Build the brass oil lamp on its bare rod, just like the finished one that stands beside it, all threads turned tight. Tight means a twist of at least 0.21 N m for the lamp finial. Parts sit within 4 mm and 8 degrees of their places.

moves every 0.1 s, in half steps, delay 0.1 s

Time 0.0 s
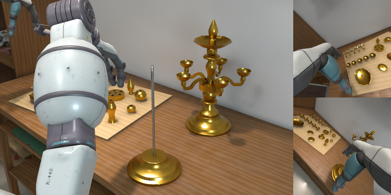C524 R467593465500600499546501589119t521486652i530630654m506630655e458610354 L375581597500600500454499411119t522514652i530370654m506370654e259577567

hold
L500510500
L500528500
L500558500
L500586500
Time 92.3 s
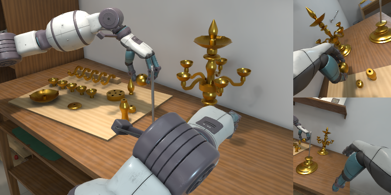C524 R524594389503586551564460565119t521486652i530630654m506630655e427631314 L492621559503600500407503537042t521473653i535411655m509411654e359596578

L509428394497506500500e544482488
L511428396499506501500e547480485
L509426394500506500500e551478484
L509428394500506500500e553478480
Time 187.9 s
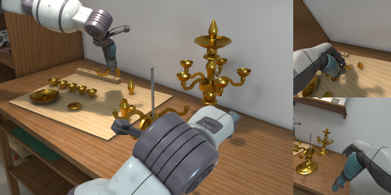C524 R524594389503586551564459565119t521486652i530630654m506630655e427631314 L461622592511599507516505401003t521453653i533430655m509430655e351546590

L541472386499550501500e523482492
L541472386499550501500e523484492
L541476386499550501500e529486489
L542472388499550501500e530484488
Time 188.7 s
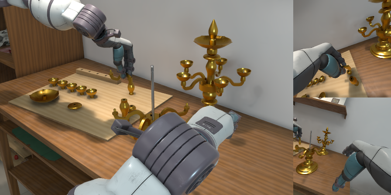C524 R524594389503586551564459565119t521486652i530630654m506630655e426631314 L478611546509600500448505414003t521453653i533430655m509430655e362540586

L541474386500548500500e547486477
L541474386500550500500e544484477
L543472386500550500500e547486474
L543472386500550500500e552488470
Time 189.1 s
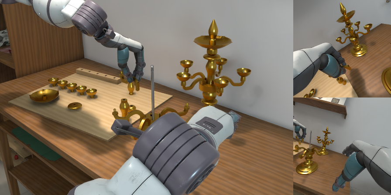C524 R524594389503586551564459565119t521486652i530630654m506630655e426631314 L486606523508600498422505437003t521453653i533430655m509430655e372536581

L542474385500550500500e554490467
L542472388499550501500e553488466
L542472391500548500500e553488463
L538480398500544500500e550490463
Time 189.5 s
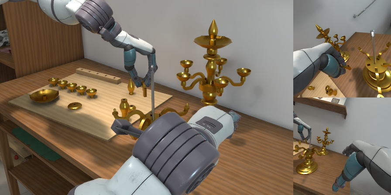C524 R524594389503586551564460565119t521486652i530630654m506630655e427631314 L495601501505600497406504467003t521453653i533430655m509430655e382533575

L529500417500532500500
L518522444497518500500
L511536468497508500500
L506534483
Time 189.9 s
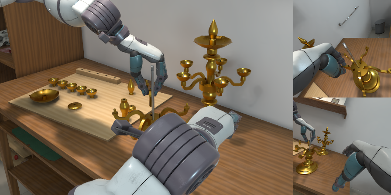C524 R524594389503586551564459565119t521486652i530630654m506630655e426631314 L500602485504600496401504486003t521453653i533430655m509430655e392533568

L502524493
L502512496
hold
hold
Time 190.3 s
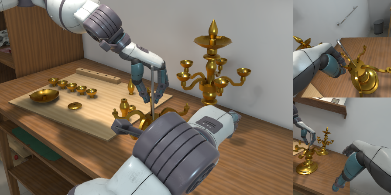C524 R524594389503586551564459565119t521486652i530630654m506630655e427631314 L501606484505600496401504487003t521453653i533430655m509430655e394537567

hold
L499502501
L497506500
hold
hold
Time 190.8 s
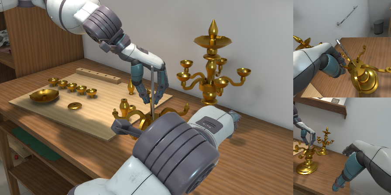C524 R524594389503586551564459565119t521486652i530630654m506630655e427631314 L500607484505600495401504487003t521453653i533430655m509430655e394537567

L500500500t502485495i499508497m499509496
L500502500e500496500
L500506500e501496499
L500508500
L500506500
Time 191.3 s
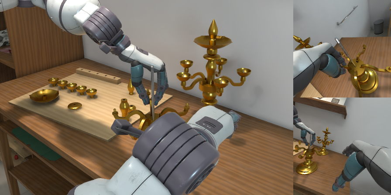C524 R524594389503586551564459565119t521486652i530630654m506630655e427631314 L500608484505600495401504487003t522453653i534430655m509430655e394537567

L500504500
L500502500
hold
hold
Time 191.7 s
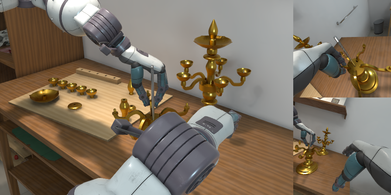C524 R524594389503586551564459565119t521486652i530630654m506630655e427631314 L500609483505600495401504487003t522453653i534430655m509430655e394538567

hold
L500504500
L500508500
L499512501500502500500
L499512501
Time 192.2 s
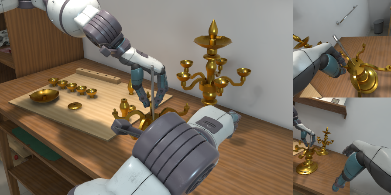C524 R524594389503586551564459565119t521486652i530630654m506630655e427631314 L500610483505600495401504487003t522453653i534430655m509430655e394538567

L499512501
L500508500
L500504500
L500502500t502488496i499505498m499507497
